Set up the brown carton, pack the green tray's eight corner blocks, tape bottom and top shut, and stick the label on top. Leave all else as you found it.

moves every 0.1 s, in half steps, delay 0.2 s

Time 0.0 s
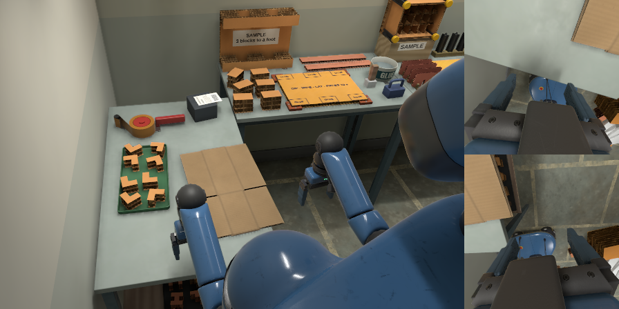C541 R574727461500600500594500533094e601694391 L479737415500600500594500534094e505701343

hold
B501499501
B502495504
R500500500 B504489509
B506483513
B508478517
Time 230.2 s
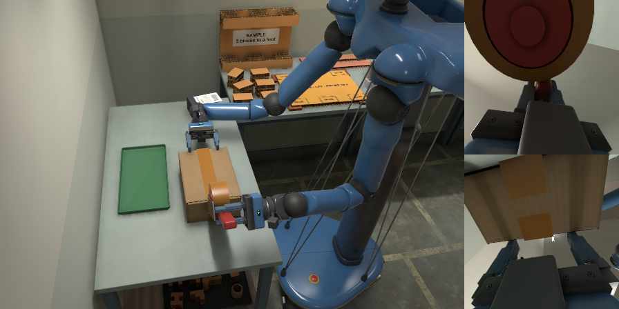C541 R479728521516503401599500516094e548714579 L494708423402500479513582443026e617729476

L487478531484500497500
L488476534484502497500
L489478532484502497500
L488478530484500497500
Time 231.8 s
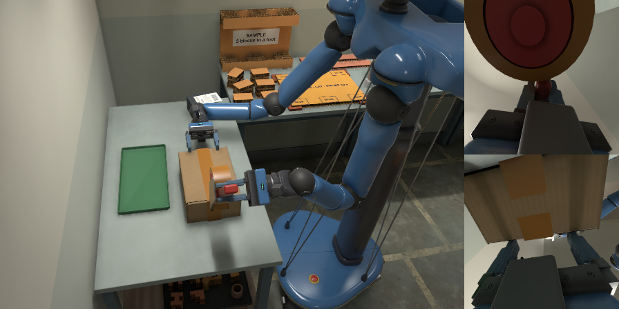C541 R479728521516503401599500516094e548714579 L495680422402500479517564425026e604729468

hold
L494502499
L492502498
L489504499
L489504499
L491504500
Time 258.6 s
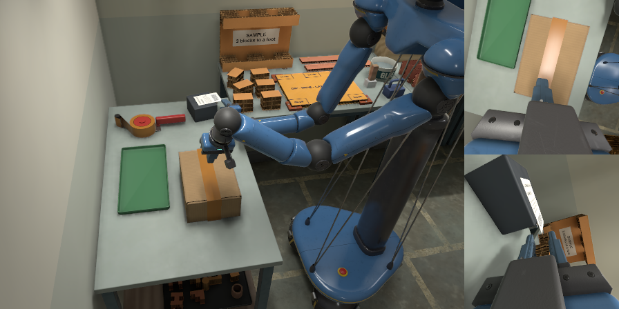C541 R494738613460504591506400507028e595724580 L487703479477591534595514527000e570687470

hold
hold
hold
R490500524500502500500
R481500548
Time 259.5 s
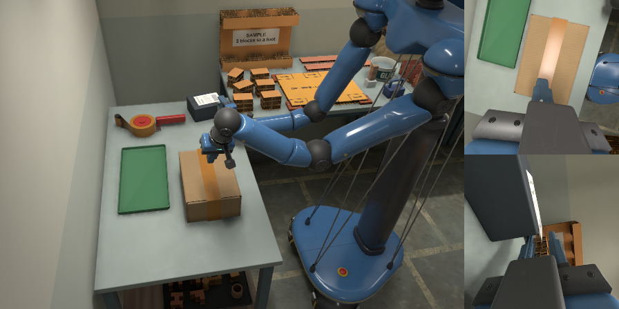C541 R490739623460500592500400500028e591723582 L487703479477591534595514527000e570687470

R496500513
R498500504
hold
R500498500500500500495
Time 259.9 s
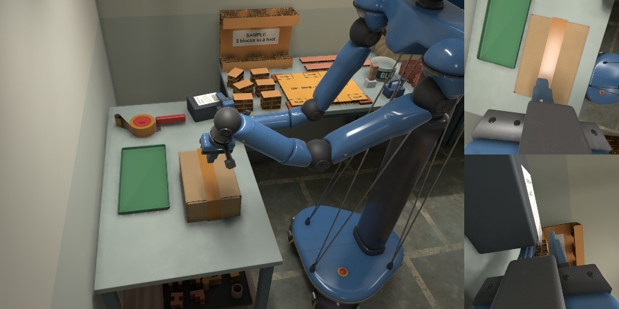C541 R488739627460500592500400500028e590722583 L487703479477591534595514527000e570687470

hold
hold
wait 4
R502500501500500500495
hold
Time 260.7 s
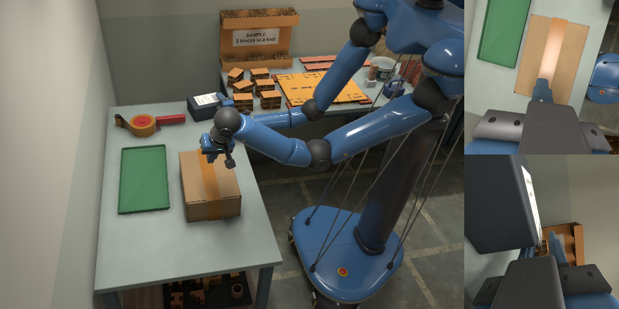C541 R488739627460500592500400500023e590722583 L487703479477591534595514527000e570687470

R500500500500500500495
hold
R500498500500500500496
hold
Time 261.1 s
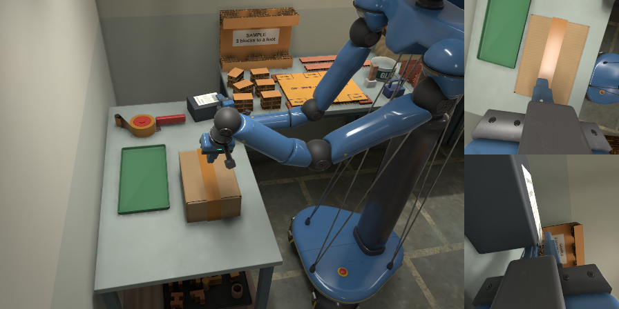C541 R488739627460500592500400500014e590722583 L487703479477591534595514527000e570687470

R502500501500500500497
hold
R500500500500500500497
hold
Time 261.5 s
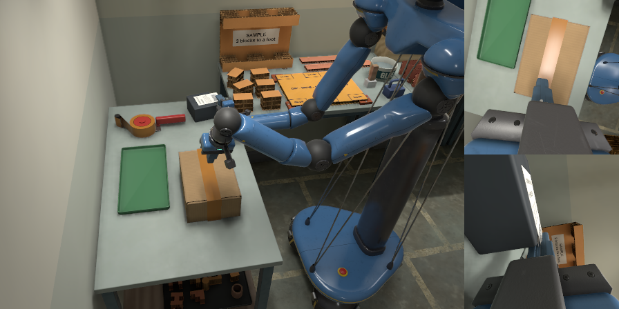C541 R488739627460500592500400500005e590722583 L487703479477591534595514527000e570687470

hold
R500496500500500500505
R502482501
R502466501
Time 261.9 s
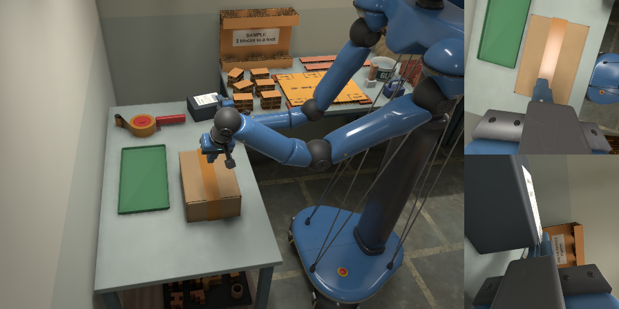C541 R488739627460500592500400500004e590722583 L487703479477591534595514527000e570687470

R504458502
R508452502
R519442507
R530436512
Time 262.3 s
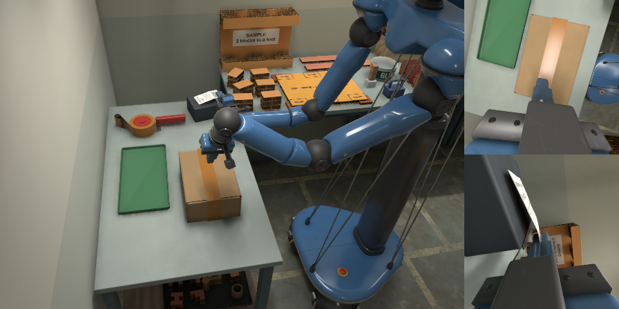C541 R489731627460500591499400500004e592723583 L487703479477591534595514527000e570687470

R522460511
R507484504
hold
hold
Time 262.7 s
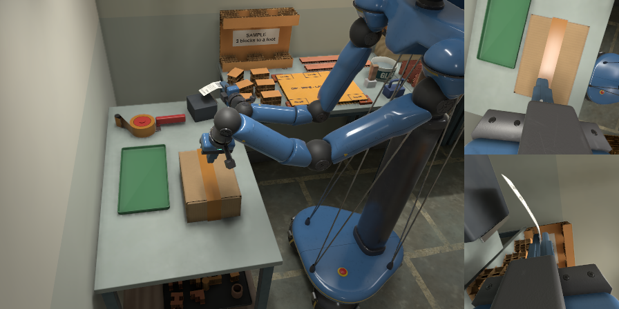C541 R493721629460500591500400500004e596725584 L487702479477591534595514527000e570687470

hold
hold
R499488457504486495500 L510538480498506486500
R497478411507472490500 L517572466497510474500
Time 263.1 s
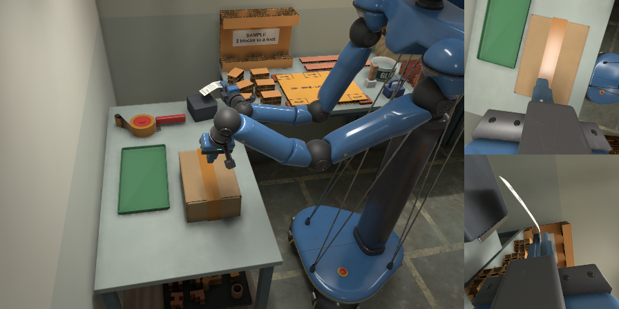C541 R493721629460500592500400500004e596725584 L487703479477591534595514527000e570687470

R496474394509466487500 L513552473498506481500
R496474395509466487500 L504516487
R496474398508466488500
R498474399508466488500 L501498503500500500500
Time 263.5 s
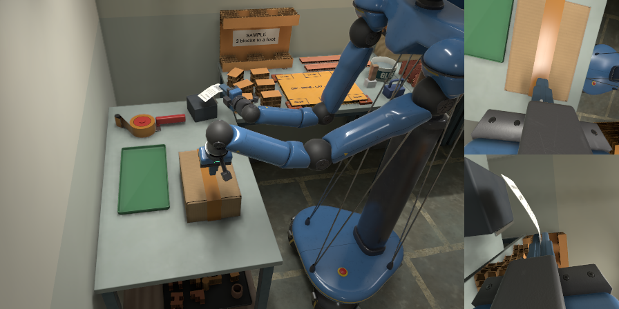C541 R492717611442500581492400494004e604727582 L489713474490594533597502523000e569684468

R498476399509466487500
R497476396509466487500
R496476395508466488500
R498476394508466488500
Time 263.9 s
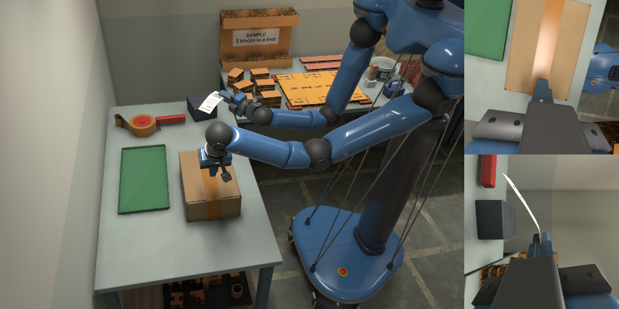C541 R492711588423502564485402485004e609728580 L489713474490594533597502523000e569684468

R500476395509466487500
R498476394509466487500 L502498501
R497476396508466488500
R498478394508466488500
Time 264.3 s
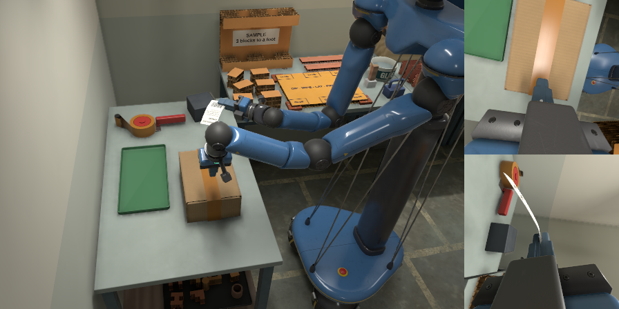C541 R491706564410507542480405474004e609728578 L489713474490594533597502523000e569684468

R496484394509466487500
R494486395509466487500
R489492395508466488500
R487496394507466486500
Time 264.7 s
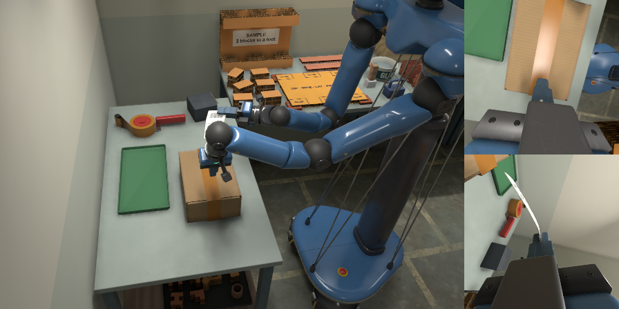C541 R491702540403514519480410463004e605726573 L489713474490594533597502523000e569684468

R486498393507466486500
R484502392509466487500
R484504392509466487500
R486502402506468487500
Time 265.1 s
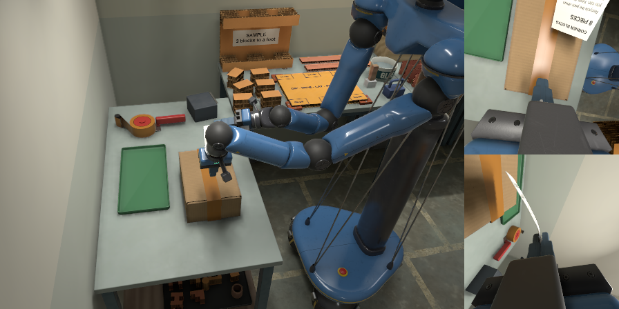C541 R488701517403524495482414452004e598723565 L489713474490594533597502523000e569684468

R491502442504480493500
R497502483
hold
hold
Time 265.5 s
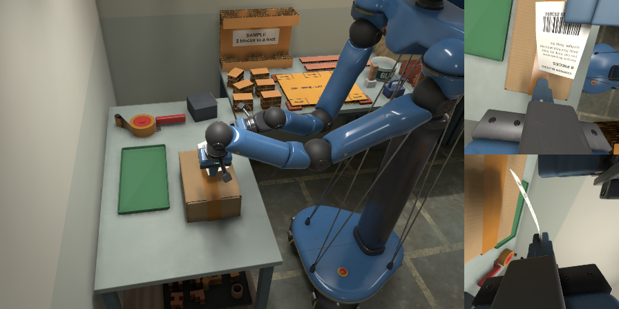C541 R485702499407531479485418445004e593719560 L489713474490594533597502523000e569684468

hold
L500500500
hold
R499500502
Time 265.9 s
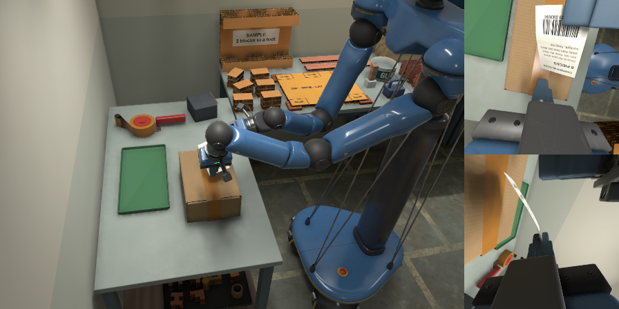C541 R486702500407531479485417445004e593719560 L489713474490594533597502523000e569684468

hold
hold
hold
R498522504500502500500
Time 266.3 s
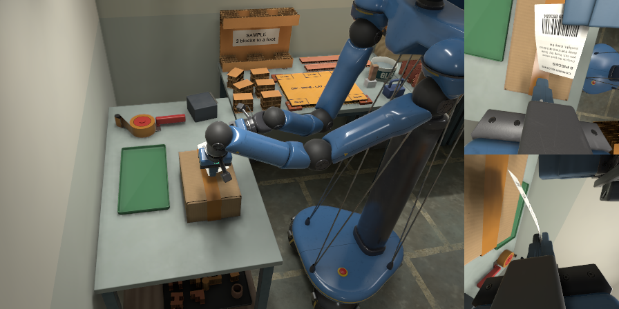C541 R485702500407531479485418445004e593719560 L489713474490594533597502523000e569684468

R496544507500504500500
R497554512
R498554513
R500550513
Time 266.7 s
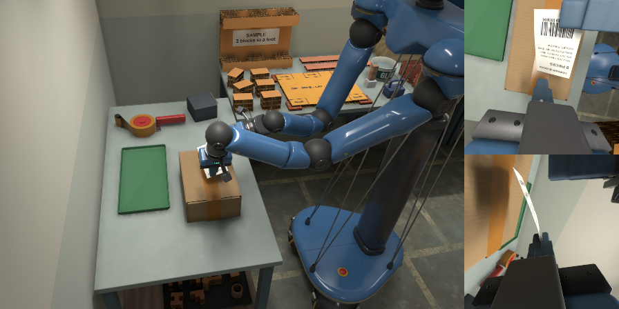C541 R485708501407531480484417446004e595721562 L489713474490594533597502523000e569684468

R500546513
R497540514
R497538514 L500504504
R497536516 L493530528501502498500
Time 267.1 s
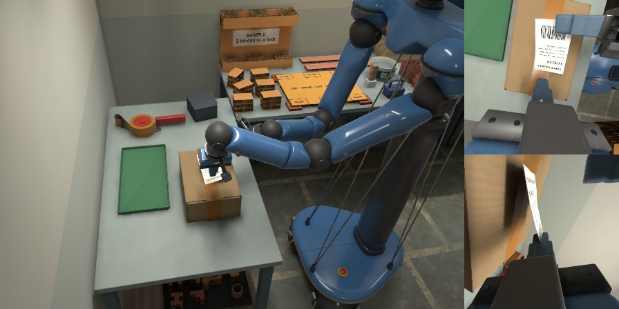C541 R484719504407531480484417446004e598723566 L489713474490594533597502523000e569684468

R497532514 L487556549499504497500
R497520510 L487562549499504497500
R500506504 L492558539
L497548521
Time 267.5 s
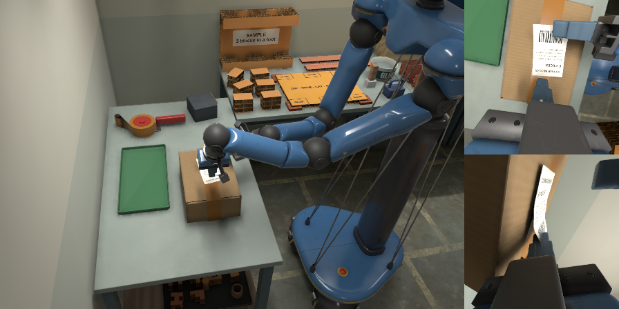C541 R484727507407531480484418446004e600724568 L487721481492594533598501521000e569685472

L498538508
L500520500
L502506501
L500496504
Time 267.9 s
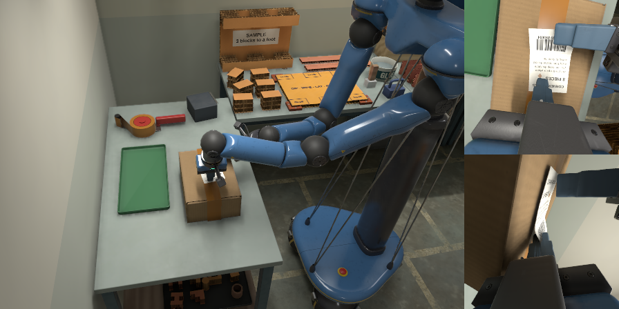C541 R484727507407531481484418446004e600724568 L486730485493594534598500520000e569686474

L498486513
L497488521
L497498525
L498510517
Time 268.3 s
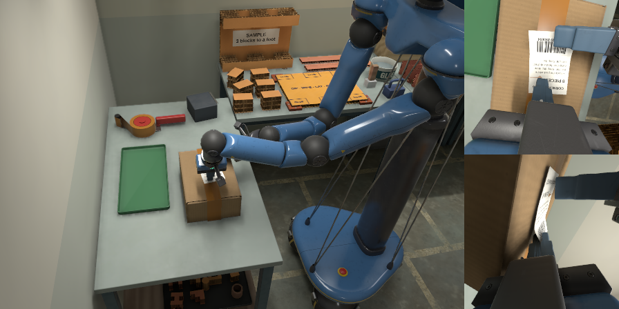C541 R483727507407531480484418446004e600724568 L486729487493594534598500521000e569686475

L500514504
L500512500
L500506500
L498496504
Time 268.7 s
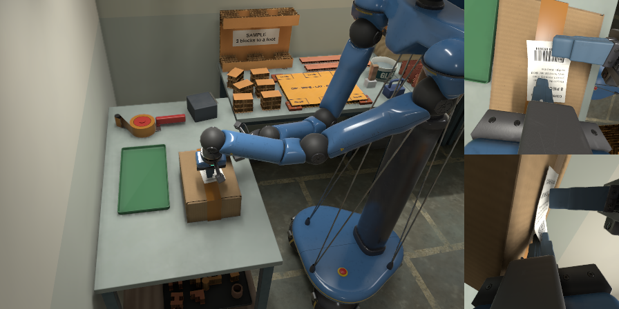C541 R484727507407530480484417446004e600724568 L485730490492594534598501520000e569686476

L497486512
L494488522
L497498525
L498510517
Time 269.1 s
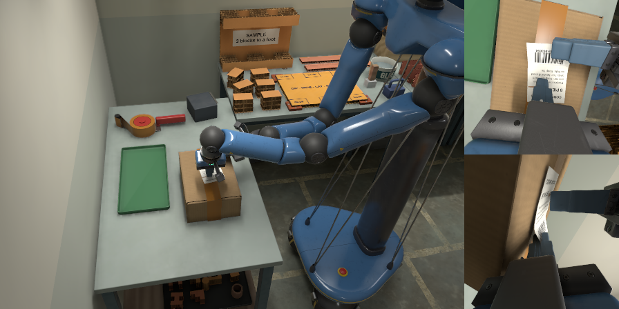C541 R483727507407531480484418446004e600724568 L485729492493594534598500520000e568685477

L500516504
hold
L501508498
hold
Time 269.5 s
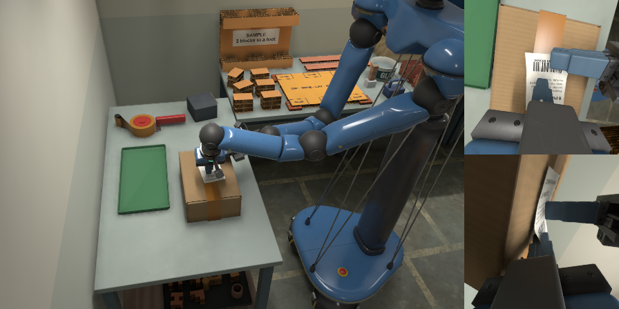C541 R484727507407531481484417446004e600724568 L484730495492594534598501520000e568685478

hold
hold
hold
R499500497
hold
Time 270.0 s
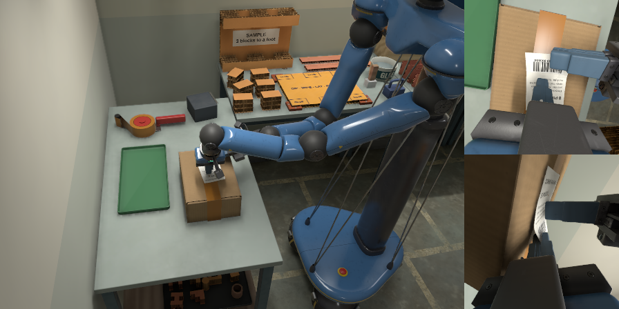C541 R484727507407531481484417446004e600724568 L484730495492594534598501520000e568685478

hold
R499500497500500500510
R499500497500500500509
hold
